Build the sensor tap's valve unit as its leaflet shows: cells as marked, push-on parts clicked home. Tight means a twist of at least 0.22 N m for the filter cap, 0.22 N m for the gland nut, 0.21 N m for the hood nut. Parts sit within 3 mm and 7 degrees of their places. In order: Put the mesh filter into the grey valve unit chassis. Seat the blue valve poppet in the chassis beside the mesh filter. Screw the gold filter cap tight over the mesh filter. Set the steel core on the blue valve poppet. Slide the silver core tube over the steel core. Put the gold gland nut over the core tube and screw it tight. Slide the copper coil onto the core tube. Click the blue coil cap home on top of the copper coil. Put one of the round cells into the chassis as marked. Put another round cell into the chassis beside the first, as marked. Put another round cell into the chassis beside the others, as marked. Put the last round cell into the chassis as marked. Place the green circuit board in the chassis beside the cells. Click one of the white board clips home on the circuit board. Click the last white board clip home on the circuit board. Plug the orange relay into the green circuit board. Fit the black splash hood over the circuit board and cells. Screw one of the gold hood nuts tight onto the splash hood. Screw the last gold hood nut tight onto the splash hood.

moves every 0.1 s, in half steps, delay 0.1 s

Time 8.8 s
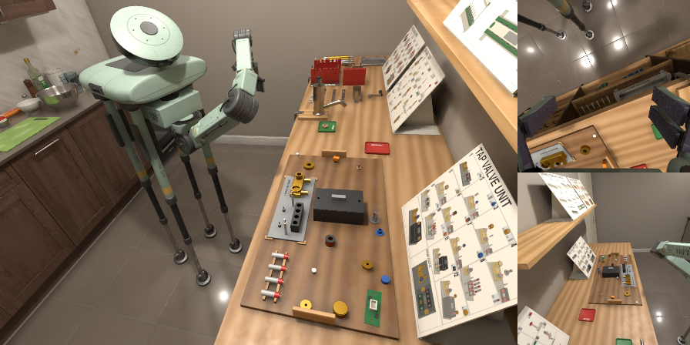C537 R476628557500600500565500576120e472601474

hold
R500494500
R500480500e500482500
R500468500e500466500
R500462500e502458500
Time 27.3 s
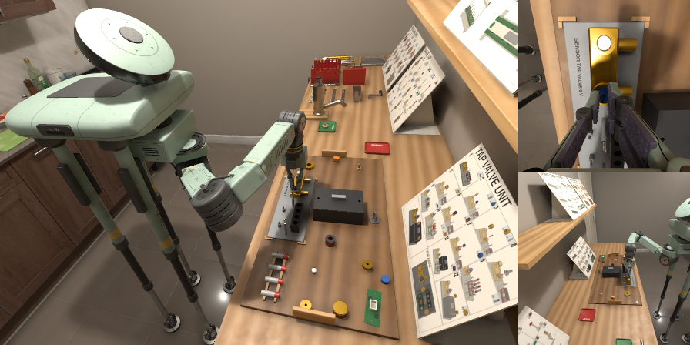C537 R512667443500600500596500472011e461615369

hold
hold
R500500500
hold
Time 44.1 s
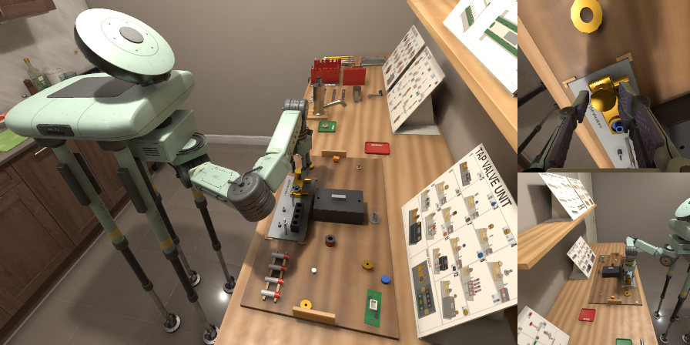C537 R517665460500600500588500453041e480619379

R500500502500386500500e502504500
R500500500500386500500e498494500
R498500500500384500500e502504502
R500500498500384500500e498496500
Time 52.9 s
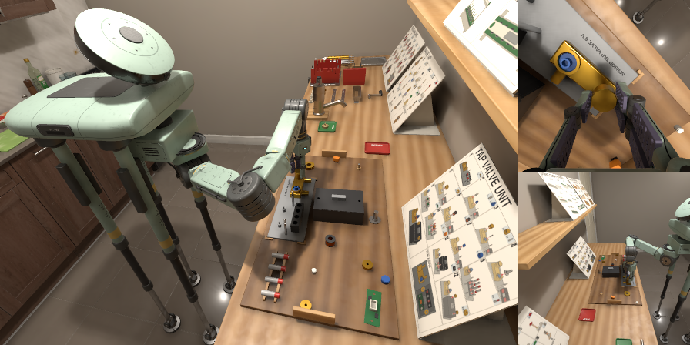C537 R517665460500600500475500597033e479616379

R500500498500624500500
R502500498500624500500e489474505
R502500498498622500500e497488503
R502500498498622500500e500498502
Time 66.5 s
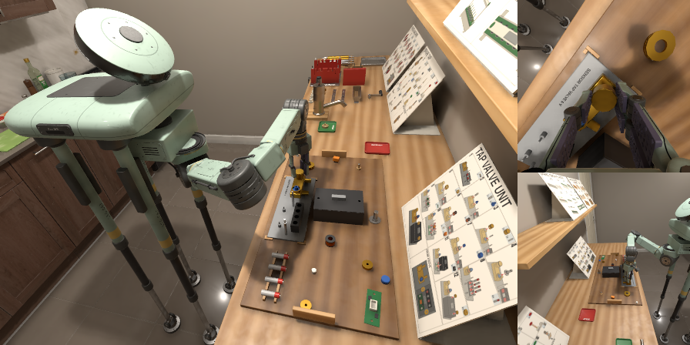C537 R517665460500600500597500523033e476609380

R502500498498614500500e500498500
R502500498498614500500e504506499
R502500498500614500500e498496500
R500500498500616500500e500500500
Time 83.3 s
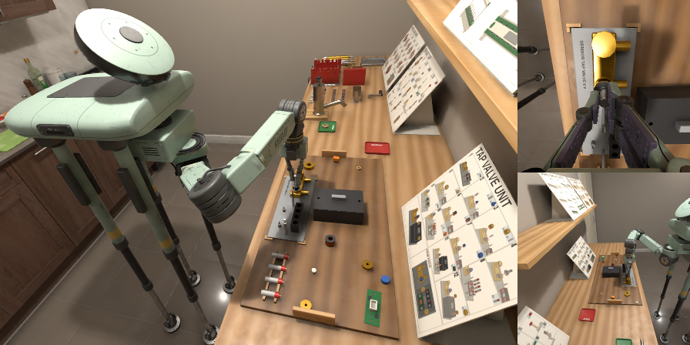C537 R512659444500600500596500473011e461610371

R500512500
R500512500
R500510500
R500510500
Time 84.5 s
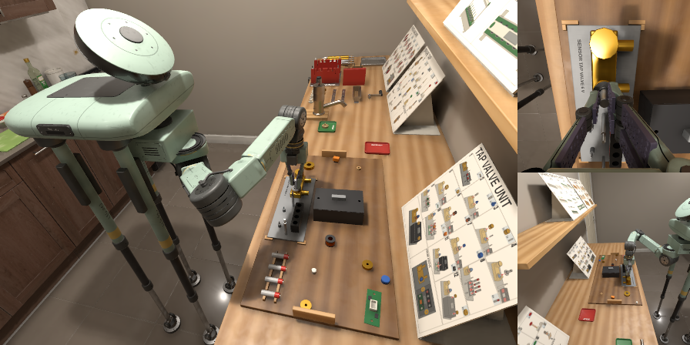C537 R512663443500600500596500473017e461612370

hold
R500488500
R500464500
R508454517500486500540
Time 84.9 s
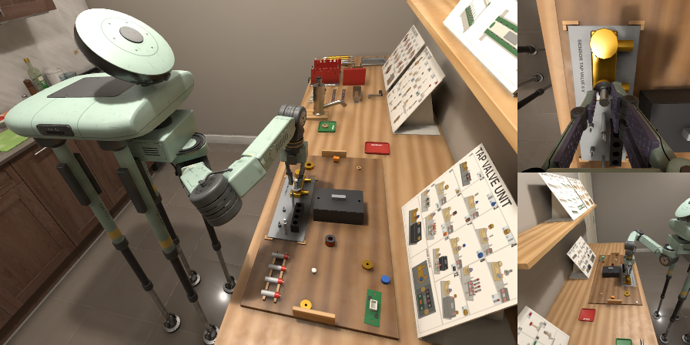C537 R512660443500600500596500472021e461610370

R521460549500458500540
R537476584500430500540
R547484611500406500537
R548502618500400500500
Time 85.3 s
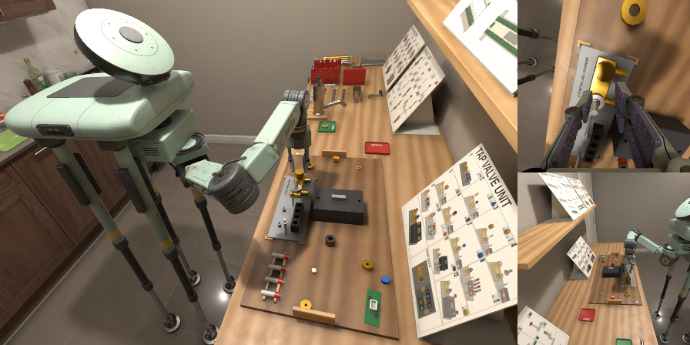C537 R519654459500600500598500518040e478610381

R548522616500402500500
R543548605502412500500
R535570585502428498500
R525576556502450498500
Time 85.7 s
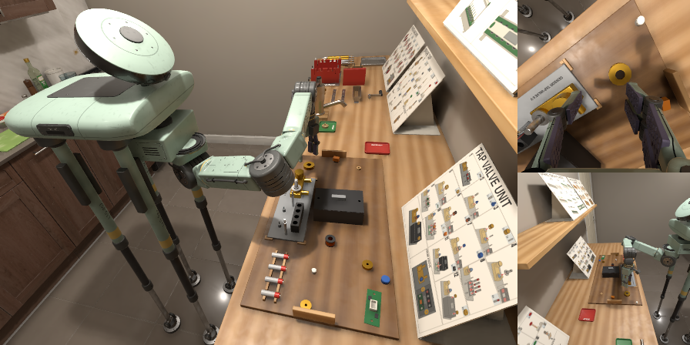C537 R528662481499600500568501573062e497618398

R513562530502474498500
R505540513502488498500
R501518504
hold
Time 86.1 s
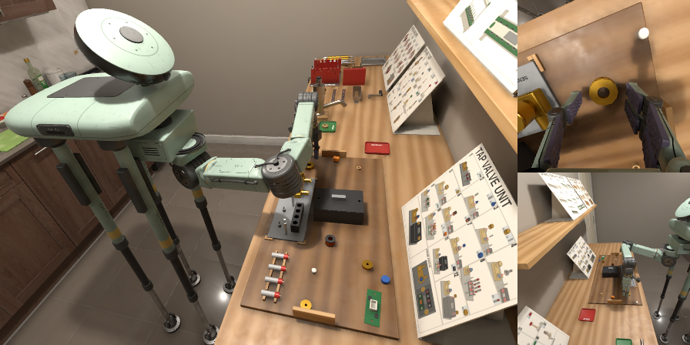C537 R530671485500600500558500582062e501623401

hold
hold
R500514500
R498528500500500500476
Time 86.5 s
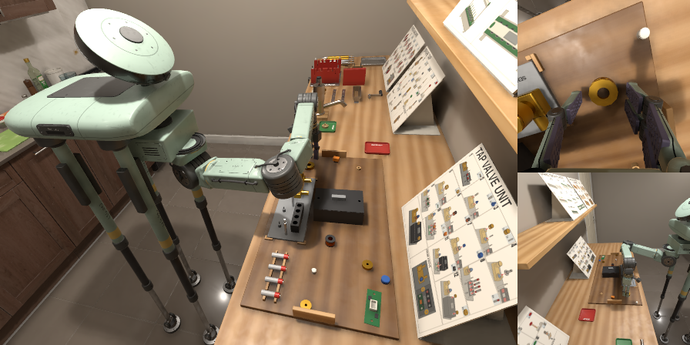C537 R530672485500600500558500581062e501623400

R498522500
hold
R500500500
hold
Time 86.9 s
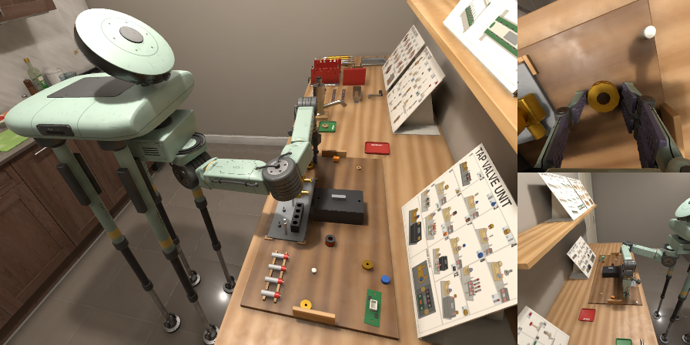C537 R529675485500600500558500582044e501625400

hold
hold
R500500500500500500493
hold
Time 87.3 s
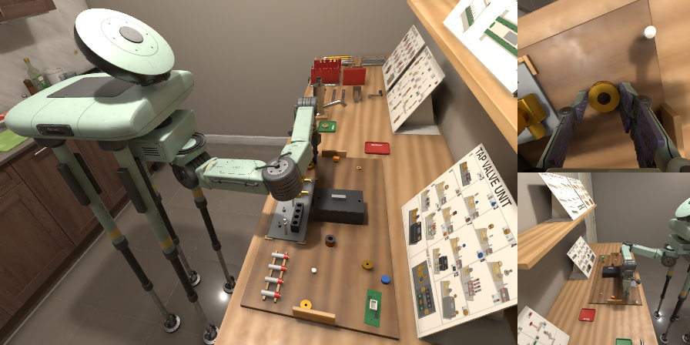C537 R529675485500600500558500582043e501625400

hold
hold
hold
R498480492500496500500
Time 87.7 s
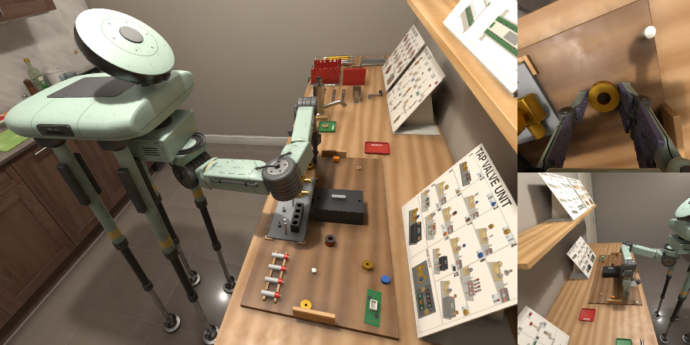C537 R529675485500600500558500582043e501625400

R494458483500488500500
R486430464500470500500
R478414447500454502500e457448462
R470414429500440502500e444450449
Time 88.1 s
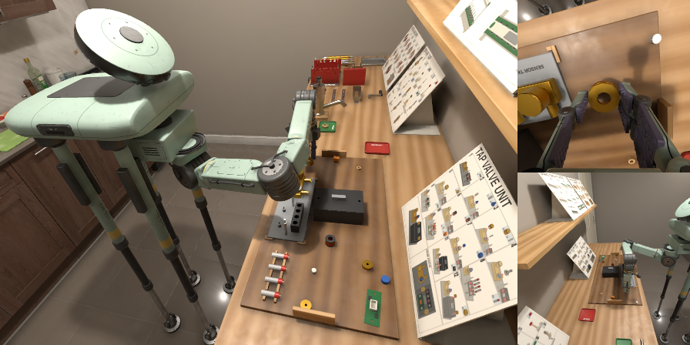C537 R527662478500600501541499591043e496619395

R462424412498426500500e429456438
R457454395498410500500e415478422
R454480383498402500500e398486416
R456496393498410502500e406504426
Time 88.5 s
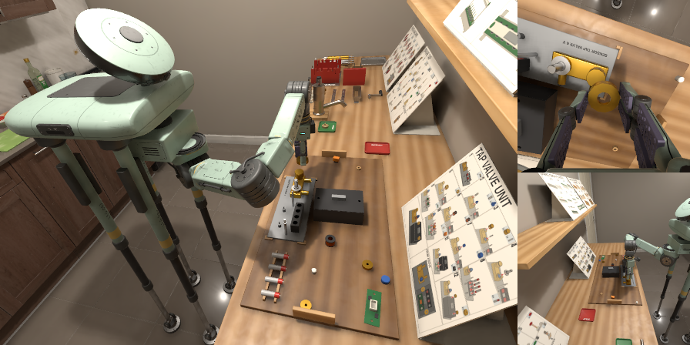C537 R518652457501600501481500598043e478613379

R464502412498426502500e420510444
R477512442498448502500e441502464
R486522466498470500500e462504478
R493516487498488500500e486504491
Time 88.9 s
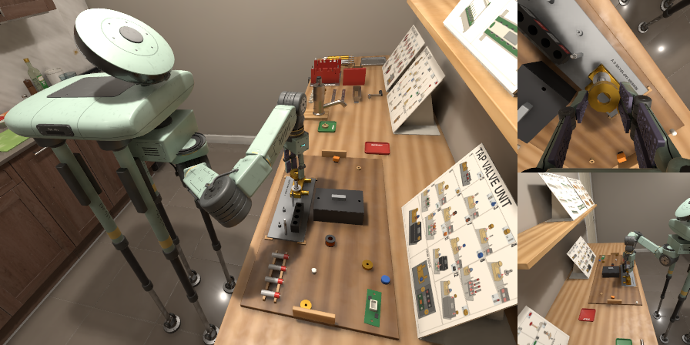C537 R513654444500600500444500583043e465615371

hold
R500500500
hold
hold
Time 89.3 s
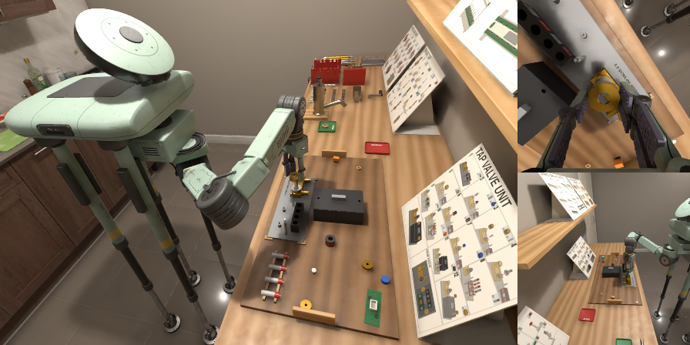C537 R513655443500600500443500582043e464615370

R500504500
R500510498
R500512498
R500512500
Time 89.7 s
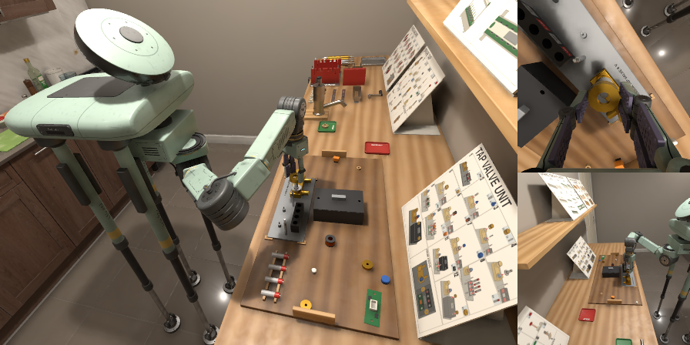C537 R512656443500600500443500582043e464616370

R500512500
R500512500
R500510500
R500510500
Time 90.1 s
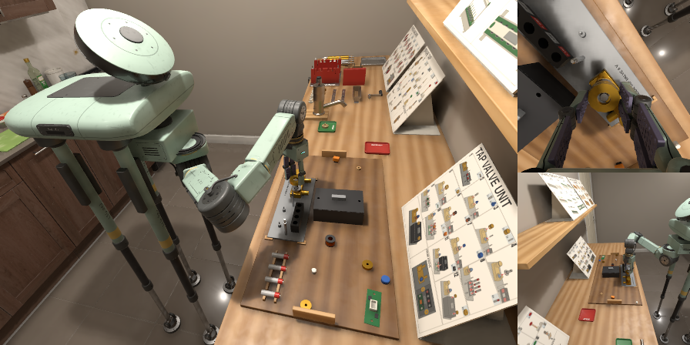C537 R513659443500600500443500582043e464617370

R498512500
R500512500
R500512500
R500510500
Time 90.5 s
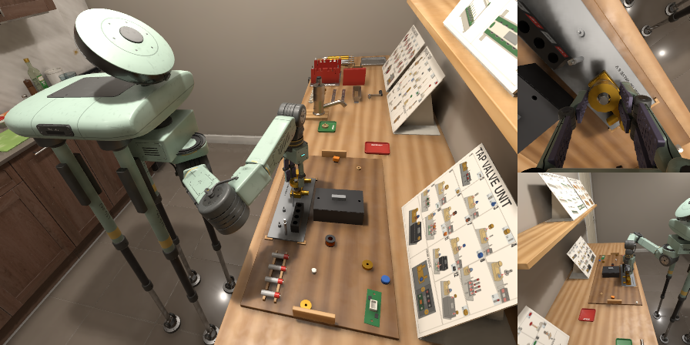C537 R512661443500600500443500582043e464618369

R500510500
R500510500
R500512500
R500512500
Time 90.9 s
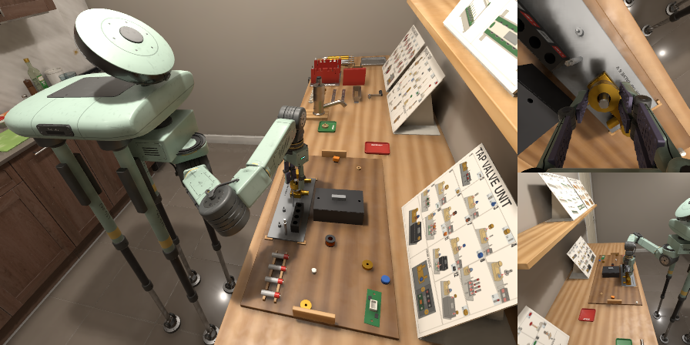C537 R512664443500600500443500582043e464620369

R500512500
R500510500
R500510500
R500510500
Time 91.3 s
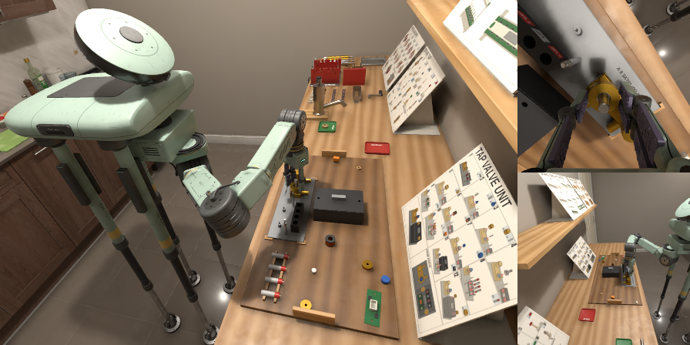C537 R512666443500600500443500582043e465621369

R500500500
hold
hold
hold
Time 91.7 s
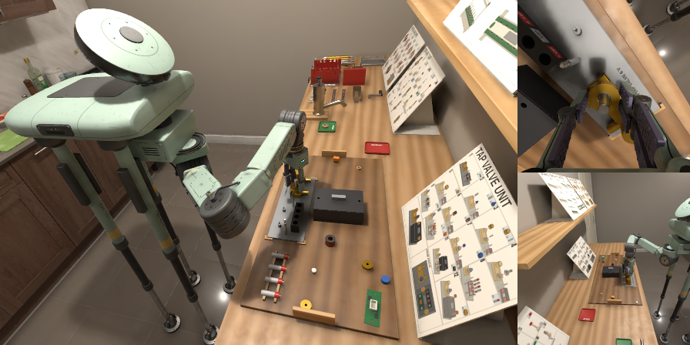C537 R512666443500600500443500582043e464621368

hold
hold
R500500500500550500500
R500500500500600500500
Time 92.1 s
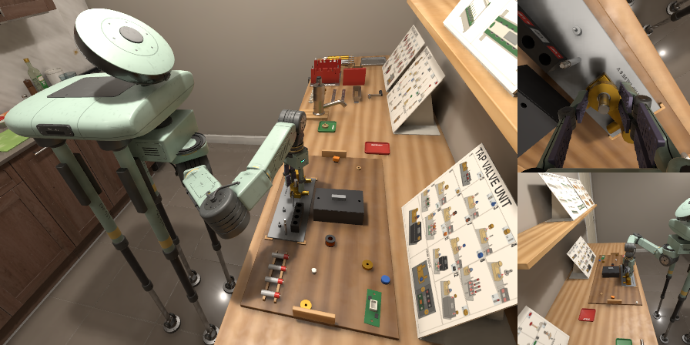C537 R512666443500600500454500589043e464620369

R500500500500622500500
R500500500500622500500
R500500500500620500500e487470505
R500500500500620500500e495486503
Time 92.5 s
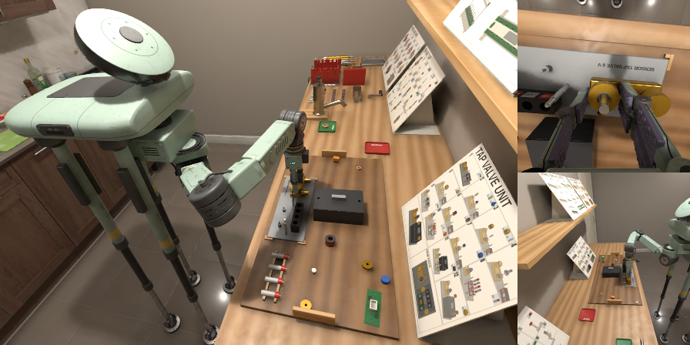C537 R512666443500600500539500592043e460610370

R500500500500624500500e498496500
R500500500500626500500e500500500
R500500500500622500500e498496500
R500500500500620500500e500500500
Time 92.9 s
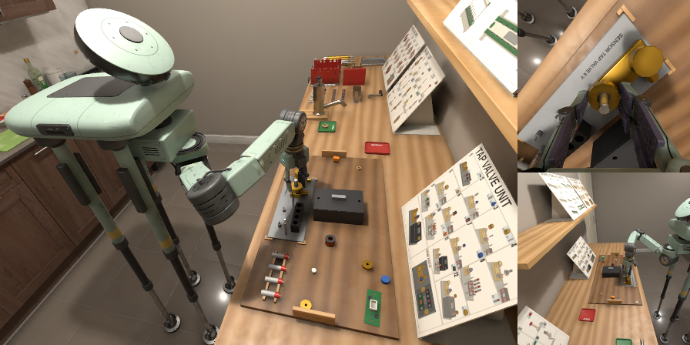C537 R512666443500600500596500527043e460610370

R502500500500622500500e502506500
R502500500500622500500e500502500
R500500500500622500500e502504500
R500500500500624500500e498494500
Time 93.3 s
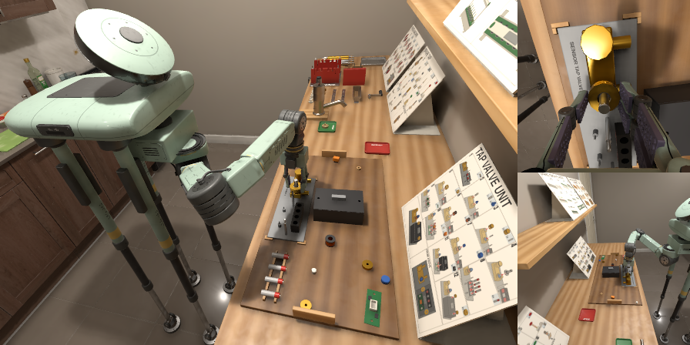C537 R512666443500600500582500443043e460610370

R500500500500626500500e500500500
R500500500500622500500e498496502
R500500500500622500500e500498502
R500500500500624500500e502500502
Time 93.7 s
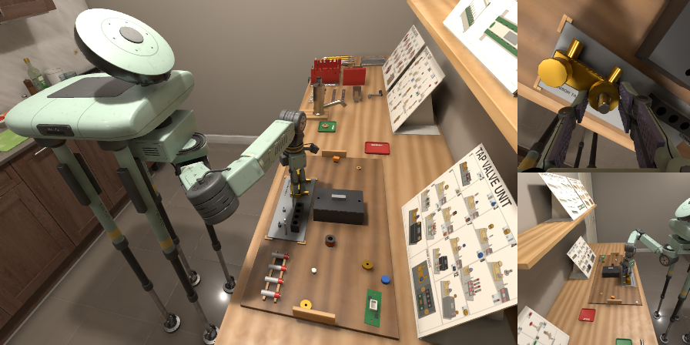C537 R512666443500600500505500400043e459609370

R500500500500622500500e502500502
R500500500500624500500e502504500
R500500500500624500500e502504500
R500500500500624500500e500498500
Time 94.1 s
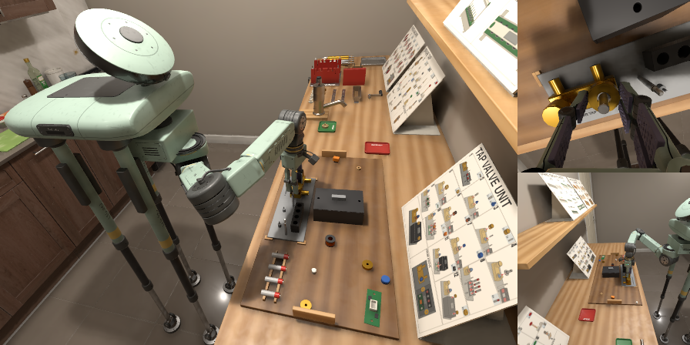C537 R512666443500600500426500433043e460610370

R500500500500622500500e502500502
R500500500500614500500e498496500
R500500500500574500500
R500500500500528500500
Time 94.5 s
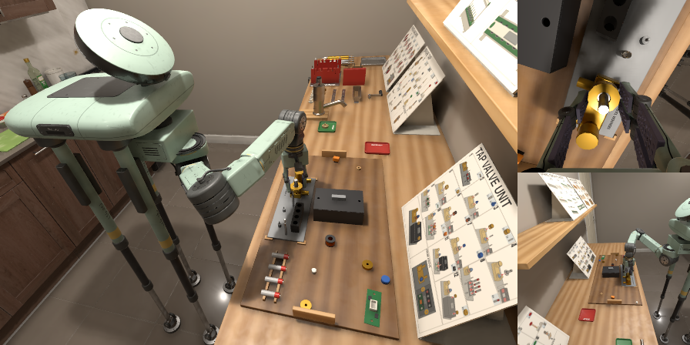C537 R512666443500600500400500501043e459609370

hold
hold
R500500500500500500510
R500500500500500500507
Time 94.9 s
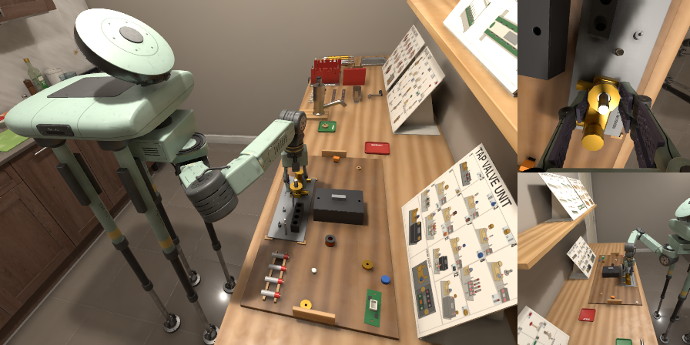C537 R512666443500600500400500504045e459608370

hold
hold
R500500500500492500500
R500500500500454500500
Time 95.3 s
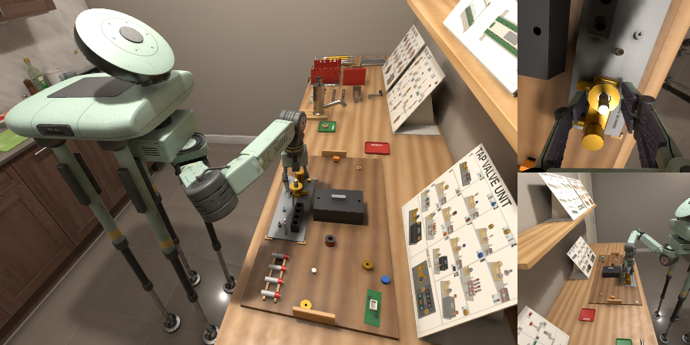C537 R512666443500600500400500502051e459609370

R500500500500414500500
R500502500500390500500e523556491
R500502500500386500500
R500500500500388500500e514532497
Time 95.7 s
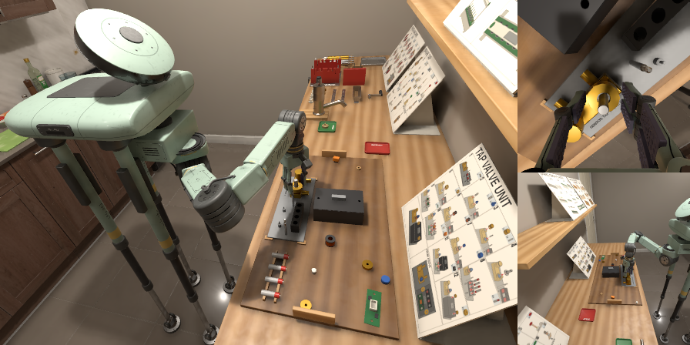C537 R512667443500600500424500435051e463619368

R500500500500390500500e506510501
R500500500500388500500e500498502
R500500500500386500500e503500503
R500500500500388500500e500496502
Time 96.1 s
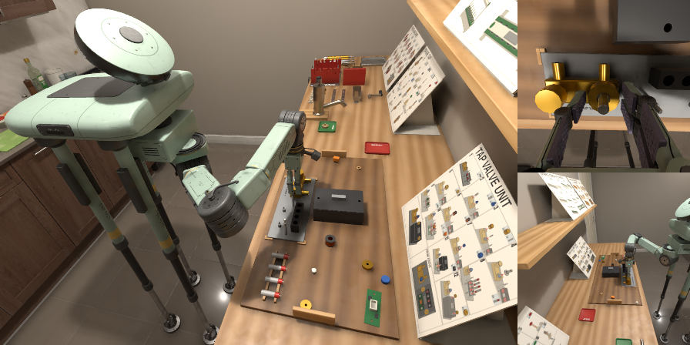C537 R512666443500600500495500400051e464620368

R500500500500388500500e502504500
R500500500500386500500e500500500
R500500500500388500500e500502500
R500500500500388500500e498496500
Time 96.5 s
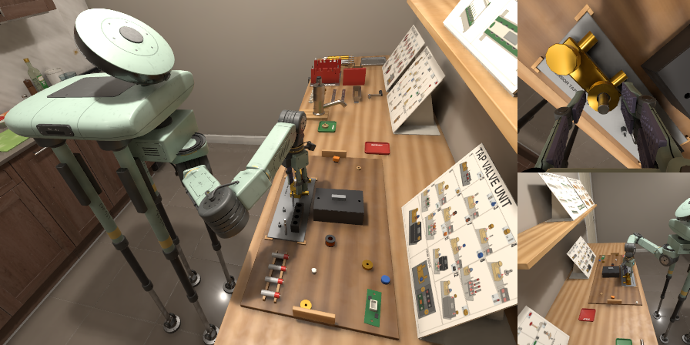C537 R512666443500600500570500428051e464620368

R500500500500386500500e500502498
R500500500500388500500e500498500
R500500500500388500500e502504500
R500500500500386500500e498498498
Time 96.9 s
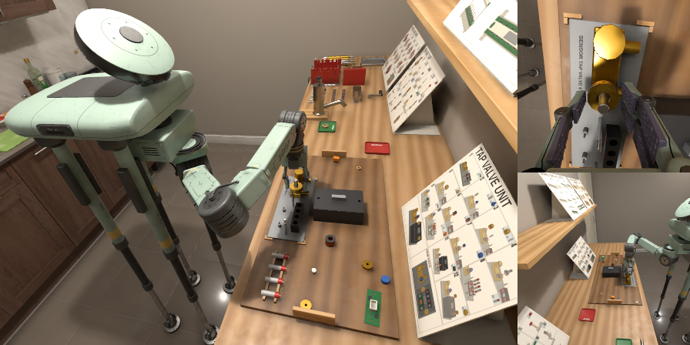C537 R512666443500600500600500503051e464620368

R500500500500388500500e500500500
R500500500500388500500e500496502
R500500500500386500500e502504500
R500500500500388500500e500498500
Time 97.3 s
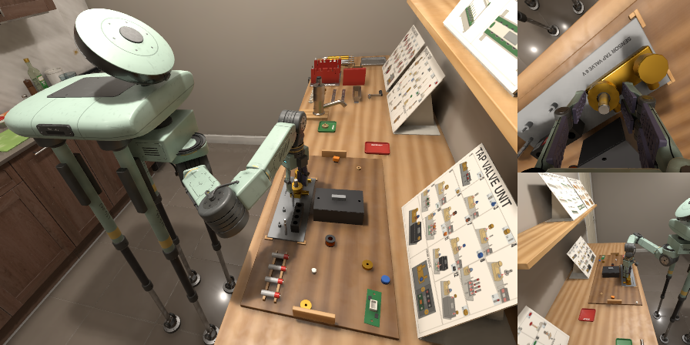C537 R512666443500600500567500574051e464620368

R500500500500384500500e502502502
R500500500500386500500e498496500
R500500500500388500500e500500500
R500500500500388500500
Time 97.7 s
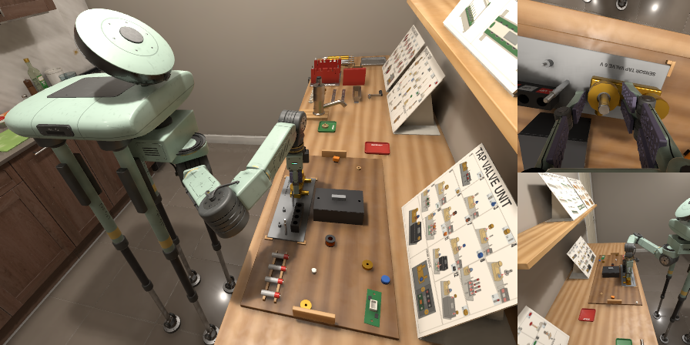C537 R512666443500600500489500599051e464620368

R500500500500396500487
R500500500500434500500
R500500500500474500500
hold
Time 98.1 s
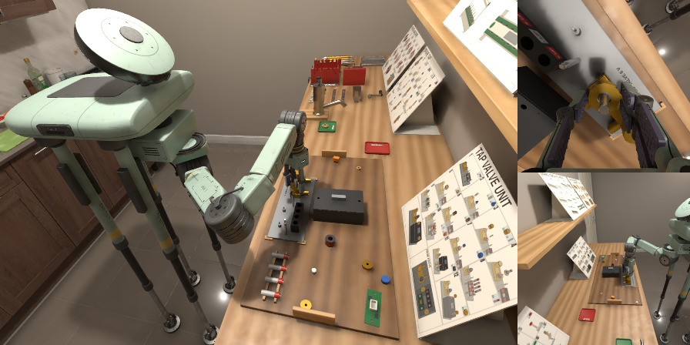C537 R512666443500600500443500582044e466626368

hold
hold
R500500500500508500493
R500500500500550500500
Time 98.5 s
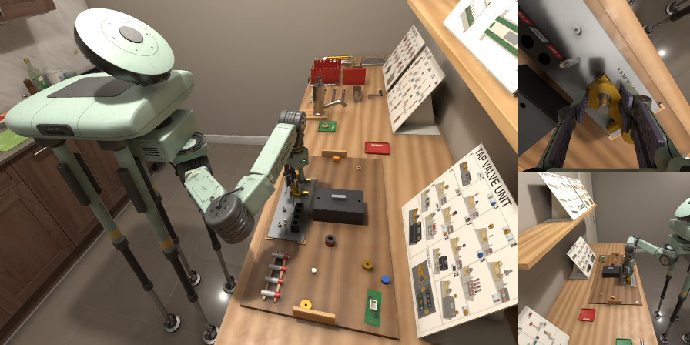C537 R512666443500600500444500583044e466626368

R500502500500594500500
R500502500500616500500e476444503
R500502500500624500500
R500502500500622500500
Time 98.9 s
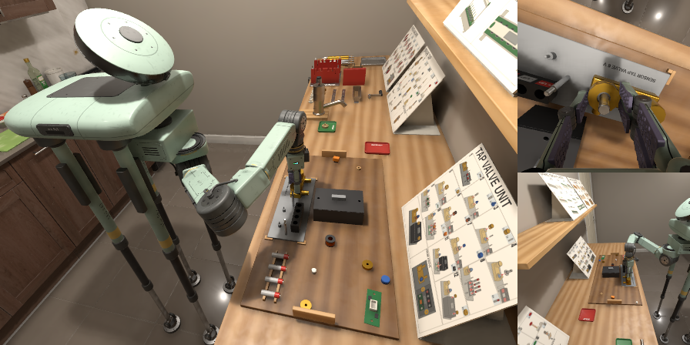C537 R512666443500600500518500598043e462615369

R500502500500622500500e481456508
R500502500500622500500e491478506
R500502500500624500500e498496502
R500502500500624500500e503500503
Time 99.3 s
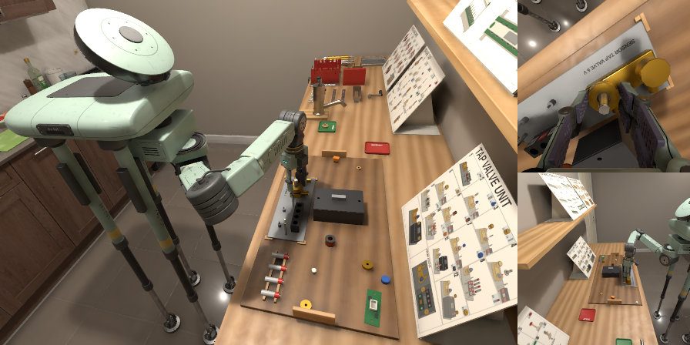C537 R512666443500600500588500548043e459610370

R500502500500622500500e504506499
R500502500500622500500e502504500
R500502500500624500500e500498502
R500502500500622500500e502504500
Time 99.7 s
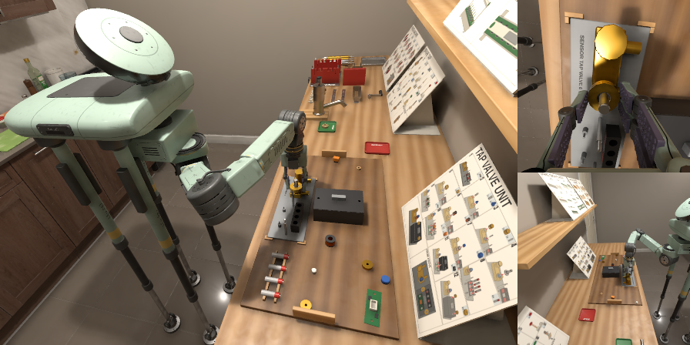C537 R512666443500600500593500462043e459610370

R500502500500624500500e500496502
R500502500500624500500e502502500
R500502500500624500500e500498500
R502502500500624500500e500500500
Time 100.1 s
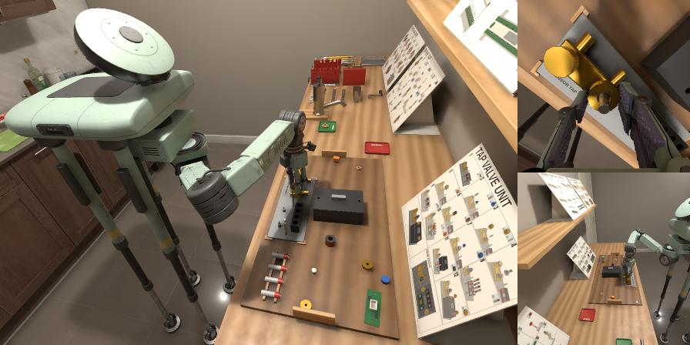C537 R512667443500600500528500404043e460610370

R500502500500624500500e503510497
R502502500500622500500e502504500
R500502500500622500500e502502500
R500502500500622500500e500502498
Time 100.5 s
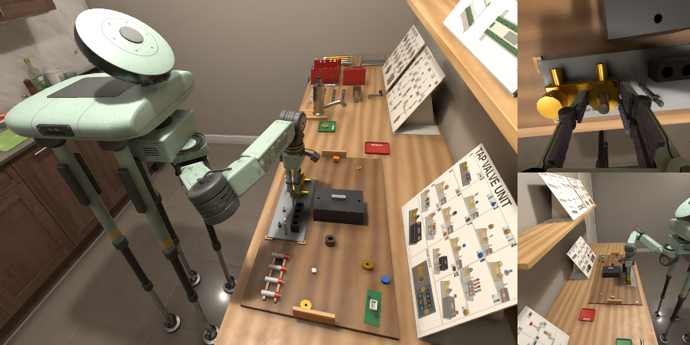C537 R512667443500600500443500418043e460610370

R500502500500624500500e498498498
R500502500500624500500e500502498
R500502500500614500500e498498498
R500502500500574500500
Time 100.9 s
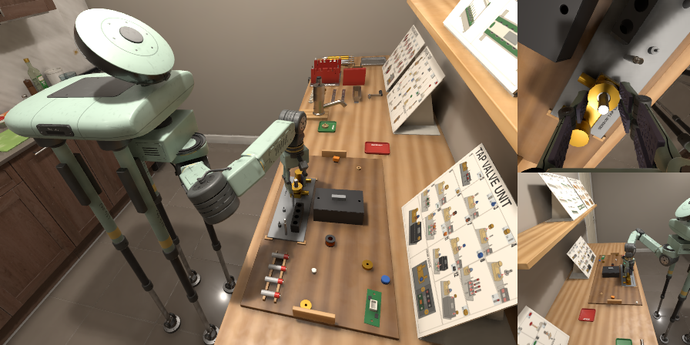C537 R512667443500600500400500491043e460609370

R500502500500528500500
hold
hold
R500502500500500500510
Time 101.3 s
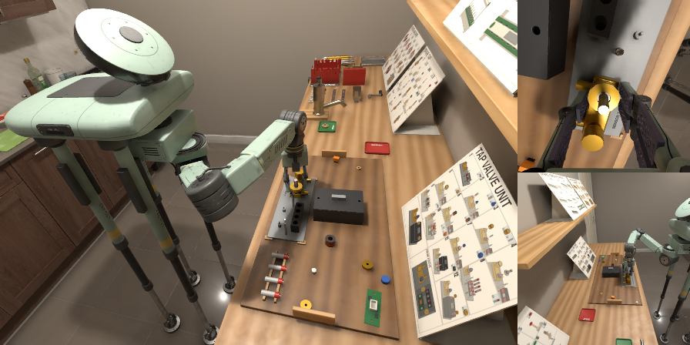C537 R512667443500600500400500504043e459608370

R500502500500500500507
hold
hold
R500498498500492500500
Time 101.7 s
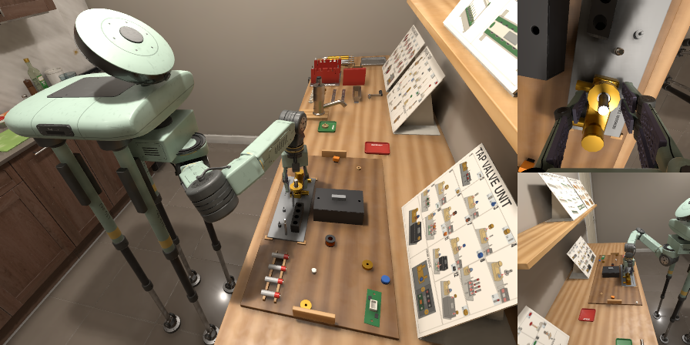C537 R512667443500600500400500504051e459608370

R500498500500454500500
R500498500500412500500e518546490
R500500500500390500500
R502500500500388500500
